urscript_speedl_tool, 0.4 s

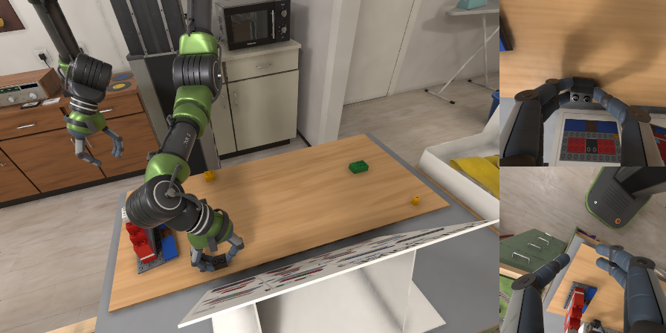R -460 408 570, 0 100 0, 67 0 74, 37, tips 0 -28 146, 12 27 146, -12 27 146. L -115 519 291, 0 100 0, 97 0 25, 25, tips 0 20 144, 12 -22 146, -12 -22 146. Camera 547, -6 64 76, 100 9 0

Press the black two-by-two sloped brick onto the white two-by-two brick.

speedl(in_tool([0.000, 0.000, 0.000, 0.00, 0.00, 0.00]), a=5) # right
rq_move(180) # right
set_thumb([0.000, 0.000, 0.000]) # right
set_index([0.000, 0.000, 0.000]) # right
set_middle([0.000, 0.000, 0.000]) # right
speedl(in_tool([0.033, -0.053, -0.139, 0.00, 0.00, 0.41]), a=5) # left
rq_move(234) # left
set_thumb([0.000, 0.000, 0.000]) # left
set_index([0.000, 0.000, 0.000]) # left
set_middle([0.000, 0.000, 0.000]) # left
